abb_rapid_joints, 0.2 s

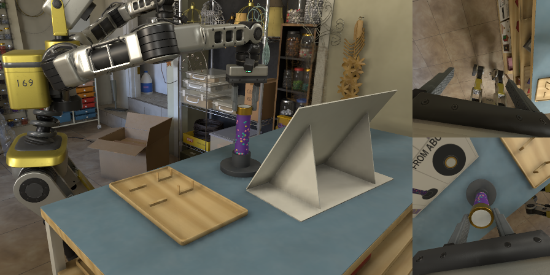R joints 111 42 -108 68 -74 93 -58, 540 -303 203, 0 1 -100, -99 14 0, 48. L joints 127 40 -98 98 -60 102 -121, 404 168 313, 0 0 -100, 0 -100 0, 110. Torso joints 377. Base. Camera 119 -1213 441, 30 90 -32, 95 -31 2
T_ROB_R: MoveAbsJ [111.5,41.6,-107.8,68.1,-73.6,92.9,-57.6], vmax, fine, tool0;
T_ROB_R: g_MoveTo 47.9;
T_ROB_L: MoveAbsJ [127.0,40.2,-98.3,97.9,-59.8,101.7,-121.1], vmax, fine, tool0;
T_ROB_L: g_MoveTo 110.0;
Set_torso [377.4];
Set_base [0.0,0.0,0.0];

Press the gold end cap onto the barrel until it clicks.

T_ROB_R: MoveAbsJ [111.0,42.0,-107.8,68.7,-73.8,92.4,-57.3], vmax, fine, tool0;
T_ROB_R: g_MoveTo 38.1;
T_ROB_L: MoveAbsJ [127.0,40.2,-98.3,98.0,-59.8,101.6,-121.1], vmax, fine, tool0;
Set_base [-0.1,0.0,0.0];
